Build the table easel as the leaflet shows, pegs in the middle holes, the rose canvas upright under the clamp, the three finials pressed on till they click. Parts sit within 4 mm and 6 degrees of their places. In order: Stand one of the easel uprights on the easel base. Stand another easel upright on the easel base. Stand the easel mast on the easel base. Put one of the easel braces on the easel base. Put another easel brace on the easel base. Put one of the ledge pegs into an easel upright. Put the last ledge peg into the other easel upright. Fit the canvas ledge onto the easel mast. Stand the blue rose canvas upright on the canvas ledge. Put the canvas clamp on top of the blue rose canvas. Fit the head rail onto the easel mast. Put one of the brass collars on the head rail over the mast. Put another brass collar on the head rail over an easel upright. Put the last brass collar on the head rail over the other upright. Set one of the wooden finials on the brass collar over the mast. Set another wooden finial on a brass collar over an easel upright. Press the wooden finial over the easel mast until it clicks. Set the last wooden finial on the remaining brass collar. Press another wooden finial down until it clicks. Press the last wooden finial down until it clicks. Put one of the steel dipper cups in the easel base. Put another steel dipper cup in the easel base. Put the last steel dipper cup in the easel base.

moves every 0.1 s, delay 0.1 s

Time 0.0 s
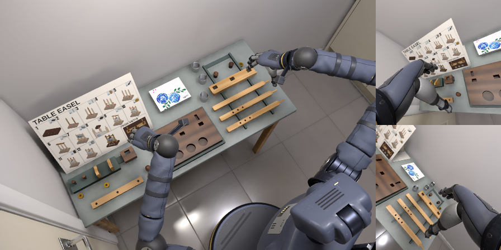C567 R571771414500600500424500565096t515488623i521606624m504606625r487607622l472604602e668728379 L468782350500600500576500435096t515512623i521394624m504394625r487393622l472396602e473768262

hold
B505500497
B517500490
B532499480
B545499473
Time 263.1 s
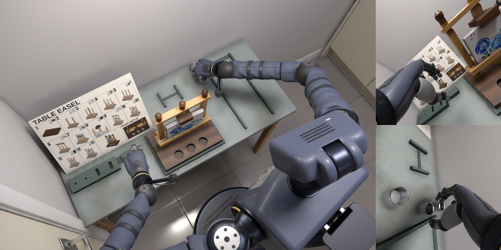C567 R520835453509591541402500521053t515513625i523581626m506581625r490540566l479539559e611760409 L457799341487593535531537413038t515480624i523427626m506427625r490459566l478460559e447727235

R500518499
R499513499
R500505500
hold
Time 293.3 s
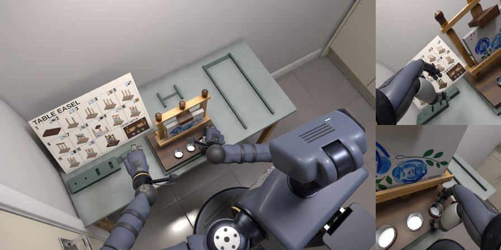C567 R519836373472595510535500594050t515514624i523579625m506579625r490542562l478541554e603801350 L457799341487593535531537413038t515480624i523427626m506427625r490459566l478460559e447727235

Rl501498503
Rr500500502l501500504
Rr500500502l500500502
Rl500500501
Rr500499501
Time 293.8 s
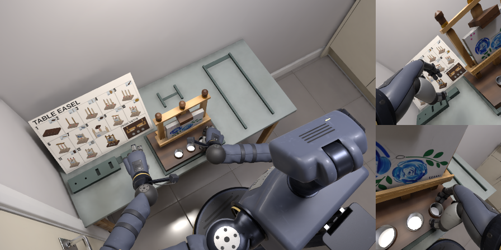C567 R519836373472595510535500594050t515514624i523579625m507580625r490541564l479539559e603801350 L457799341487593535531537413038t515480624i523427626m506427625r490459566l478460559e447727235

R500498499r500499501
R502490496
R505482493
R512480488501498500500e508500501
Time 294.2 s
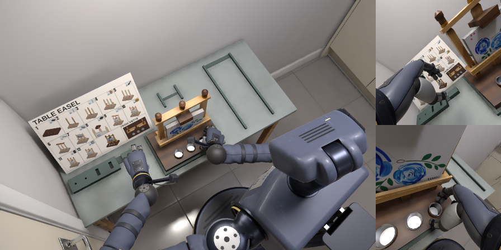C567 R519833372472595510535500594050t515514624i523579625m507580625r490540566l479539559e603801349 L457799341487593535531537413038t515480624i523427626m506427625r490459566l478460559e447727235

R518482486502495499500e515499504
R521486499505490498500
R521490515507486498500e531496516
R519492523507485497500e534495515
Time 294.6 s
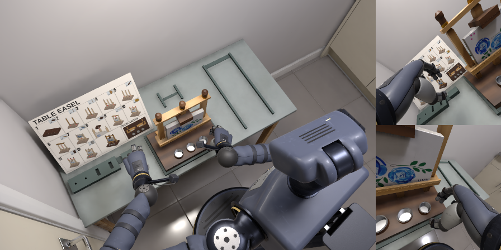C567 R527826370472595512524494597050t515514624i523579625m507580625r490540566l479539559e610801352 L457799341487593535531537413038t515480624i523427626m506427625r490459566l478460559e447727235

R517491525508485497500
R516491525508484498500
R515491525508484498500
R515491525508484497500
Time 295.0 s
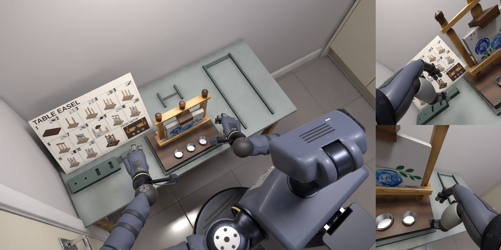C567 R534823380473595516503484599050t515514624i523579625m507580625r490540566l479539559e625797361 L457799341487593535531537413038t515480624i523427626m506427625r490459566l478460559e447727235

R514491525508484497500
R513490525508485497500e528473532
R512489526508485497500
R511489526508484497500
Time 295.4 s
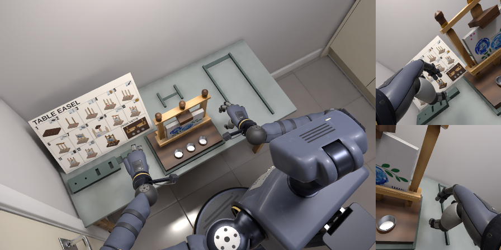C567 R541818392473594522475471593050t515514624i523579625m507580625r490540566l479539559e638787375 L457799341487593535531537413038t515480624i523427626m506427625r490459566l478460559e447727235

R510489526508484497500
R510489526508485497500
R510488526507485497500
R509488526507485497500
